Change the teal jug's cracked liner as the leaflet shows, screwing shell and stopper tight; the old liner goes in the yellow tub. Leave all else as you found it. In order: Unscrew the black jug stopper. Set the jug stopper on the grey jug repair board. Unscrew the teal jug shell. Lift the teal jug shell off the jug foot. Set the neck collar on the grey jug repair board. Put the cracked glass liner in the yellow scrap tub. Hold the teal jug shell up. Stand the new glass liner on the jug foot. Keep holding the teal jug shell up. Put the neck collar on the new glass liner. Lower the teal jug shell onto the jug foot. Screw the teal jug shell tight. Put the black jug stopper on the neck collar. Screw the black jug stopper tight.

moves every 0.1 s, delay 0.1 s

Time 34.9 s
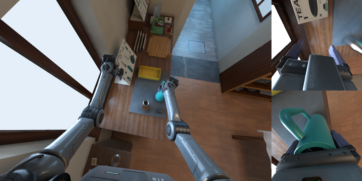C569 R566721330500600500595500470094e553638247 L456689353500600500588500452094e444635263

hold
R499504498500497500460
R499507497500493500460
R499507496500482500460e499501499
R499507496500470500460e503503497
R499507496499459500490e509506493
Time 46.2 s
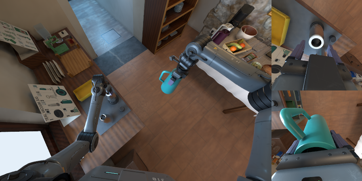C568 R568654331501600500569500573090e605567271 L441698326500600500587500451078e437647235

hold
hold
L499507501
L499513501500500500460
L500515500500500500460
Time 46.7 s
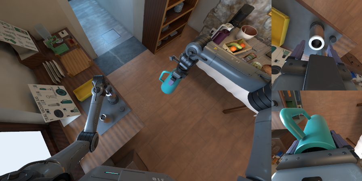C568 R568654331501600500569500573090e605567271 L441700326500600500587500451078e437647236

L500513500500500500460
L500508500
hold
L500500500500500500460
L500499500500500500460
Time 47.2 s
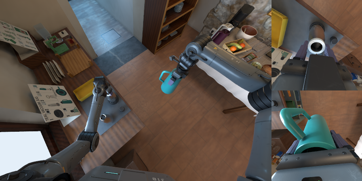C568 R568654331501600500569500573090e605567271 L441706326500600500587500451058e438647236

L500500500500500500490
L500500500500500500490
L500500500500500500490
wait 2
L500488500
L498476499
L491474493
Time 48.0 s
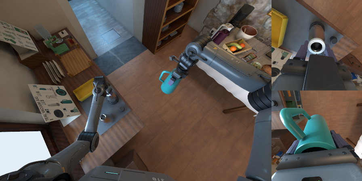C568 R568654331501600500569500573090e605567271 L441703326500600500587500451058e437647236

L484481486
L476499478
L471518474
L472531474
L474536477
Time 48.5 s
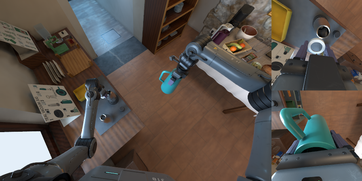C568 R568654331500600500569500573090e605567271 L433698318500600500587500451058e435649227

L476540479
L479544481
L482546483
L484546486
L486548488
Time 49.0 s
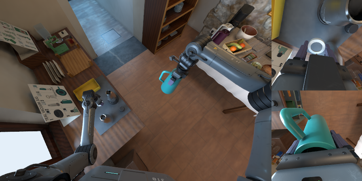C568 R568654331501600500569500573090e605567271 L418722306500600499587499451058e436649219

L489548491
L492548493
L495545495e497498520
L498535497
L500525499
